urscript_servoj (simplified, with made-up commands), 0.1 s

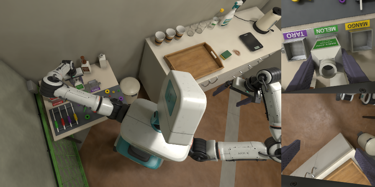R joints 156 49 -119 94 -48 111 -138, 360 -290 521, 0 0 -100, 0 100 0, 128. L joints 33 115 -76 94 114 -51 23, 195 658 123, 0 1 -100, -76 65 0, 55. Torso joints 400. Base. Camera -139 100 1231, 40 6 -91, 41 -90 12
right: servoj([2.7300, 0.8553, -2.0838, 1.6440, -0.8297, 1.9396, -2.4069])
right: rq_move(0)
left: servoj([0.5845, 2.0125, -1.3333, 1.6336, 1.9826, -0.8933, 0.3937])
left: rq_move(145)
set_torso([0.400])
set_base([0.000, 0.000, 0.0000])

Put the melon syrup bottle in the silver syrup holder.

left: servoj([0.5772, 1.9814, -1.3592, 1.6205, 1.9718, -0.8541, 0.4005])
left: rq_move(154)
set_base([0.000, 0.000, -0.0003])
